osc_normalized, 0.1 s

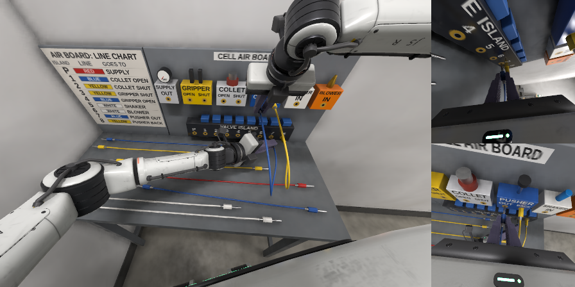R 492 -241 227, 50 -16 -85, -30 -95 0, 13. L 471 -314 67, 26 -92 -29, -10 -33 94, 13. Base. Head -13 47. Camera 147 -18 484, 66 -16 -73, -23 -97 0

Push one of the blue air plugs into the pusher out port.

[0.004, 0.001, 0.005, 0.000, 0.000, 0.000, 1.00, 0.000, 0.000, 0.000, 0.000, 0.000, 0.000, 0.99, 0.000, 0.000, 0.000, 0.000, 0.000]
